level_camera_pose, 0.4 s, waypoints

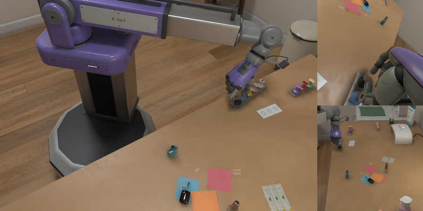R 289 731 696, 6 100 0, -81 5 -58, 5, tips 18 31 104, 18 65 105, 6 36 87, -8 31 78, -18 32 71. Camera 766, 1 74 67, 100 -1 0
R572683424506600500419505442005t500500500i500500500m500500500r500500500l500500500

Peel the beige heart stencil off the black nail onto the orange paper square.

R572684424505600503418505442005m499500500r500500499l501500500
